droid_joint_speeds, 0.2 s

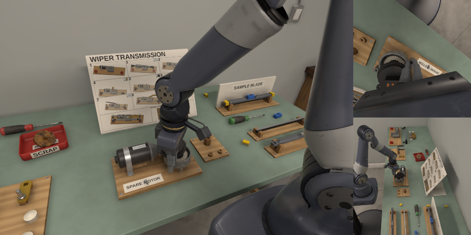R joints -34 27 112 0 41 -15, 338 188 947, 0 0 -100, -76 66 0, 8. Torso joints 550. Base. Camera -22 348 1359, 75 -35 -56, -40 -92 4

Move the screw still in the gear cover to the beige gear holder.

[-0.01, -0.01, 0.02, -0.01, -0.02, 1.07, 1.00, 0.000, 0.000, 0.000, 0.00]
